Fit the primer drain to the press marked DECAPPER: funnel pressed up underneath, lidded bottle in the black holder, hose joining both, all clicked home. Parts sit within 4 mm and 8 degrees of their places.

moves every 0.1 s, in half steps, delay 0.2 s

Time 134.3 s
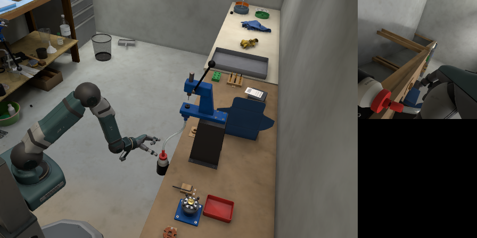C541 R497782510592537490510500599069t515490624i516604624m506544580e428674473

hold
hold
R504502499t500512502i500494502m500500499
R508504498500502500500t500517502i500488502
R510504498t500515501i500488501
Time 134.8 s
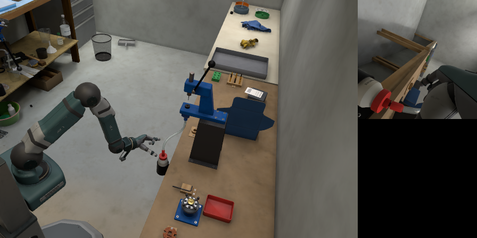C541 R497782510592537490510500599072t515488623i515606624m506544575e428674473

R510504498t500510500i500489500
R507504496500502500500t500509499i500490499
R507504496t500512500i500489500
R510504498t500512500i500488500
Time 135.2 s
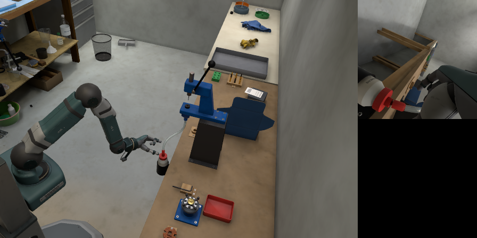C541 R499783510592537489511500599048t515505625i515592626m506544574e429675473

R510504498500502500500t500511500i500488500
R510506498t500501500i500496500
R508506498t501512498i501486498m500500498
R508504498500502500500t500502500i500496500m500499500
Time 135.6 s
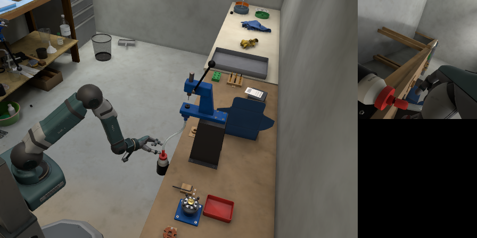C541 R501784509592537488512500599027t515518625i515577625m506544574e430676473

R510504498t500502500i500497500m500500501
R510504498t501512497i501488497m500500499
R510504498t500499500i500501500m500501500
R508504498500502500500i499504501
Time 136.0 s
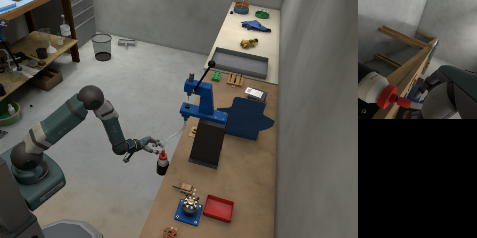C541 R503785509592537488513500599018t515523624i516570625m506543574e431677473

R508504498m500500501
hold
hold
R500500500
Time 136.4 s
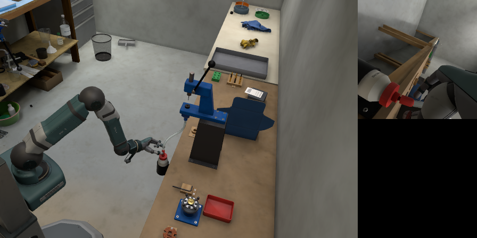C541 R505786508592537487514500599019t515524624i515570625m506544574e432678473

hold
Rt500505500i500494500
hold
Rt500505500i500494500
R500502500t500504500i500494500
